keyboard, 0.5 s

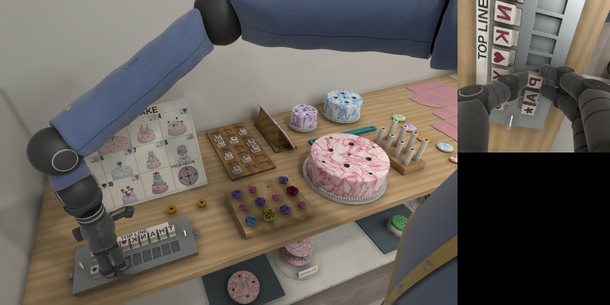R -318 669 390, 0 100 -1, 47 -1 -88, 15, tips 0 -19 177, 15 17 178, -15 19 178. Camera 1563, -2 64 77, 100 3 0

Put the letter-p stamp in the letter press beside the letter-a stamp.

> z4 thumb 0 -6 1 index 0 3 1 middle 0 7 2
